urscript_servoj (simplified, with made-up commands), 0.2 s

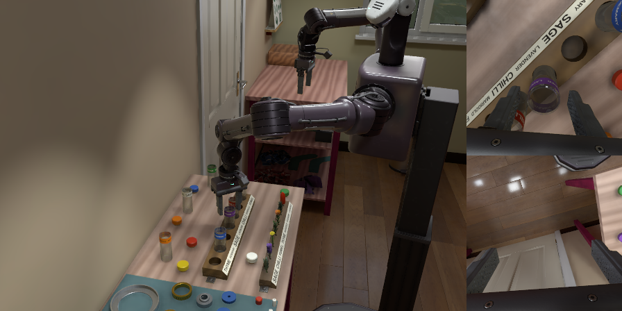R joints 162 57 -146 118 -85 33 135, 398 -320 366, 0 0 -100, 0 100 0, 110. L joints 102 51 -125 101 -63 3 100, 464 274 104, -1 0 -100, 63 78 -1, 56. Torso joints 868. Base. Camera -45 1392 912, 36 -82 -44, -91 -41 1
right: servoj([2.8249, 0.9865, -2.5401, 2.0602, -1.4773, 0.5835, 2.3558])
right: rq_move(0)
left: servoj([1.7728, 0.8822, -2.1838, 1.7614, -1.1002, 0.0459, 1.7447])
left: rq_move(125)
set_torso([0.868])
set_base([0.000, 0.000, 0.0000])

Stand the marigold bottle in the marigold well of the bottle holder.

right: servoj([2.8262, 0.9831, -2.5378, 2.0578, -1.4794, 0.5880, 2.3548])
left: servoj([1.8585, 0.9033, -2.2107, 1.7484, -1.1363, 0.1072, 1.7059])
set_torso([0.866])
set_base([0.000, 0.000, -0.0001])
